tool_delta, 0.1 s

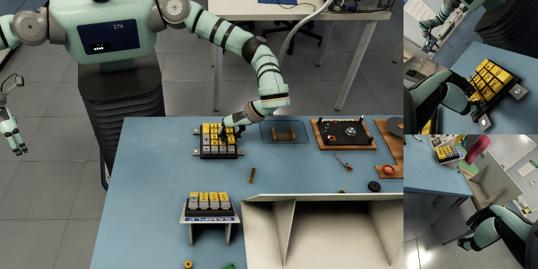R -485 645 579, 3 100 -3, 52 -4 -85, 32, tips 13 17 105, 18 62 105, 3 62 106. L 86 726 677, -4 100 0, 100 4 0, 17, tips 13 -24 104, 17 -53 105, 3 -53 105. Base. Camera 1575, 0 72 69, 100 0 0

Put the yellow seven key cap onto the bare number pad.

R500500500t500500500i500501500m500500500 L499499501500500503485t501490497i500506498m500504499 B500500500
